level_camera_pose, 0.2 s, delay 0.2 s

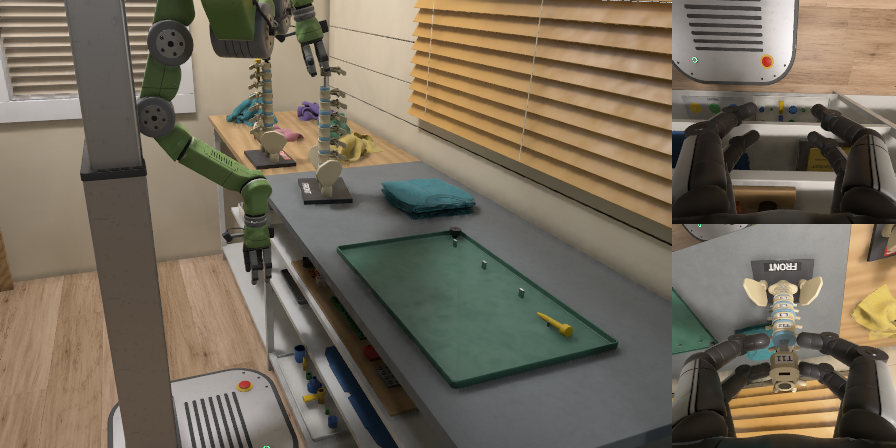R -42 223 1594, 25 97 4, -15 0 99, 26, tips 18 -21 131, 18 21 131, -18 22 131, -18 -22 131. L -208 741 1404, 0 100 0, -35 0 94, 59, tips 18 38 146, 18 -38 147, -18 -38 147, -18 38 147. Base. Camera 1320, 1 39 92, 100 -2 0
R490556649525597504485500599026t500500500i500500500m500500500r500500500 L448685601500600500465500594059t500500500i500500500m500500500r500500500 B500500500

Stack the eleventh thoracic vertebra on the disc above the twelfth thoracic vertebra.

R489558648526597504485500599026t500500499i500500499m500481491r500518491 L448685601500600500465500594060i500499500
